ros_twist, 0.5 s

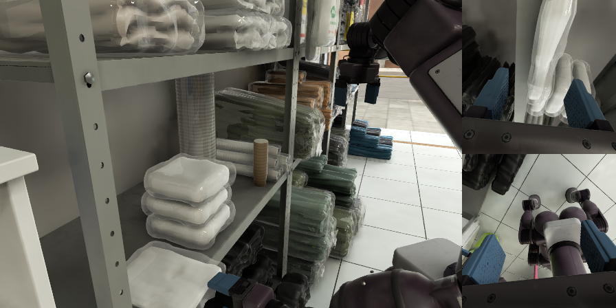R 454 68 314, 0 0 -100, 0 -100 0, 94. L 165 569 15, 81 58 -12, 9 7 99, 70. Camera -292 700 474, 89 -30 -33, -32 -95 -1

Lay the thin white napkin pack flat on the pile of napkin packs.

right_twist: {linear: {x: 0.000, y: 0.000, z: 0.000}, angular: {x: 0.00, y: 0.00, z: 0.00}}
right_gripper: {position: 0.094}
left_twist: {linear: {x: 0.064, y: 0.055, z: -0.003}, angular: {x: 0.00, y: -0.01, z: 0.00}}
left_gripper: {position: 0.061}
